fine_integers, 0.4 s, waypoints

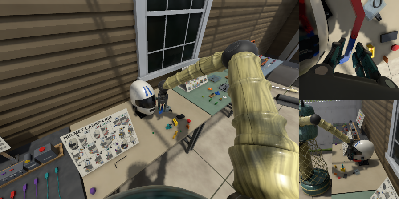R 814 -313 967, 0 -1 -100, -41 -91 1, 31. Base. Head -15 40. Camera 133 -23 1684, 74 -19 -64, -26 -97 0
81404,-31305,96700,30627,-6571,61,3102,0,0,0,-2579,6991

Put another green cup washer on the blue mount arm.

81038,-31250,99237,30682,-6419,40,3100,7,1,-1,-2574,6992
